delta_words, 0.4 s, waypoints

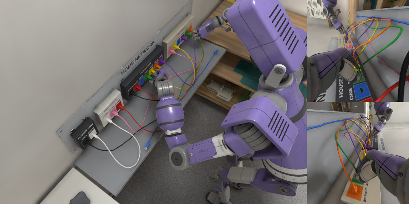R 199 960 1130, -64 62 45, -57 0 -82, 0, tips 16 40 123, 15 64 125, 7 44 66, -10 42 59. L -34 959 803, -64 62 46, -58 0 -81, 8, tips 15 -31 124, 15 -64 125, 6 -43 74, -10 -41 66. Base. Camera 1077, -3 82 57, 100 3 0

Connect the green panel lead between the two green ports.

R down 1 near 3 tipaway 0 open 8t499491501i500499500m499500505r500499507 L right 3 down 2 tipaway 0t500500500i500500500m500500500r500500500 B500500500
